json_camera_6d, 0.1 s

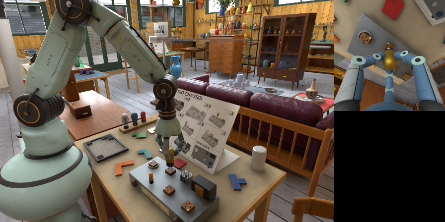R 10 157 739, 5 93 38, 74 22 -63, 25, tips 0 -20 146, 19 10 146, -17 10 146. Base. Camera 565, -5 -92 -38
{"arm": {"position": [0.010, 0.157, 0.739], "rotation": [0.666, -0.311, 0.678, 0.744, 0.217, -0.632], "gripper": 0.025, "thumb": [0.000, -0.020, 0.146], "index": [0.019, 0.010, 0.146], "middle": [-0.017, 0.010, 0.146]}, "base": [0.000, 0.000, 0.000]}

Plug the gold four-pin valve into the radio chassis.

{"arm": {"position": [0.011, 0.166, 0.743], "rotation": [0.658, -0.319, 0.682, 0.751, 0.217, -0.624], "gripper": 0.009, "thumb": [0.000, -0.005, 0.138], "index": [-0.004, -0.004, 0.133], "middle": [0.003, -0.001, 0.134]}, "base": [0.000, 0.000, 0.000]}
